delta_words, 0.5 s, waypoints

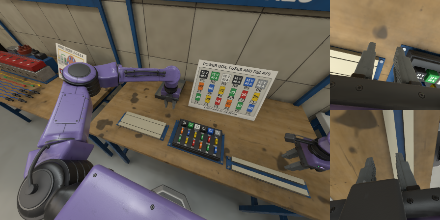R 508 508 139, 0 100 0, -34 0 -94, 38. L 30 520 456, 0 100 0, 97 0 -26, 34. Base. Head 22 51. Camera 623, 0 78 63, 100 0 0

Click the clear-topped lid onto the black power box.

R right 0 tipaway 0 L left 169 down 12 away 146 ccw 4 B500500500
